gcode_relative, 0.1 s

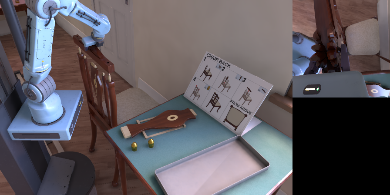R 274 311 1040, -34 46 -82, 80 60 0, 47. Base. Camera 568 -906 1645, -1 78 -62, 100 1 0

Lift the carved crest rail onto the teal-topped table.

G91 G1 X2.0 Y-0.8 Z2.4 A-0.2 B0.1 C-0.5 S37.7
